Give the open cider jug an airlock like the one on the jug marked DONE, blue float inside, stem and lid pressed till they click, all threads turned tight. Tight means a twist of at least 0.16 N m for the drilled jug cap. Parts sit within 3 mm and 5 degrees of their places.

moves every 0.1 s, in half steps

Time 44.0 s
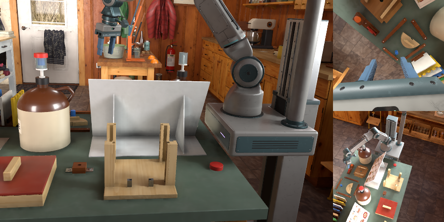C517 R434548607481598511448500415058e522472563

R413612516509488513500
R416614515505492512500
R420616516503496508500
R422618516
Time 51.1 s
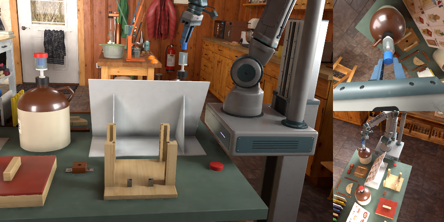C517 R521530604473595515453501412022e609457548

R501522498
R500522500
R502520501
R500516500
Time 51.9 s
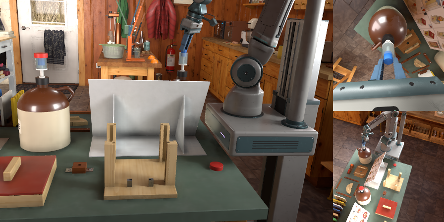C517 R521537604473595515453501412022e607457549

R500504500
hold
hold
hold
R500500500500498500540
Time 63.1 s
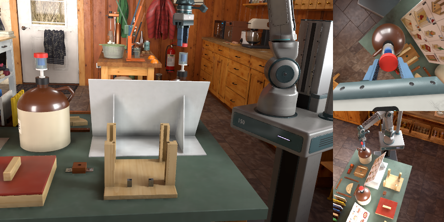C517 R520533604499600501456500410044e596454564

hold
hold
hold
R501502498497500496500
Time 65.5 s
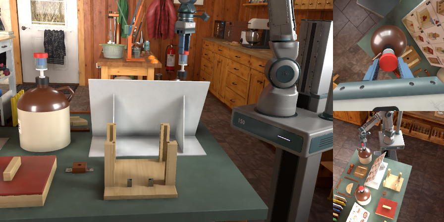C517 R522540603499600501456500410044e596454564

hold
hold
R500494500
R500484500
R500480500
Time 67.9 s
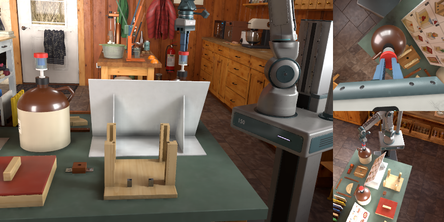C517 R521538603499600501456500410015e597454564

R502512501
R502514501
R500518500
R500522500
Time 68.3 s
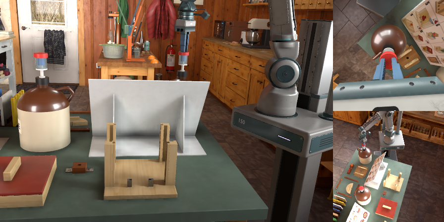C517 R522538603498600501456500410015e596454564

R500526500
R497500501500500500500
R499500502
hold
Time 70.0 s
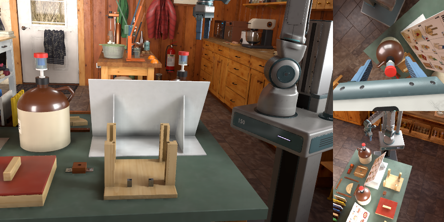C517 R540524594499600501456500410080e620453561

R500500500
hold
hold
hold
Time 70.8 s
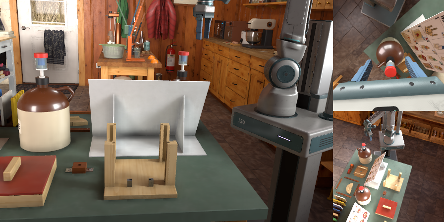C517 R540523594499600501456500410080e620453561

hold
hold
hold
hold
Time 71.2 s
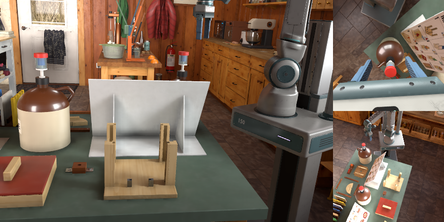C517 R540523594499600501456500410080e620453561

done
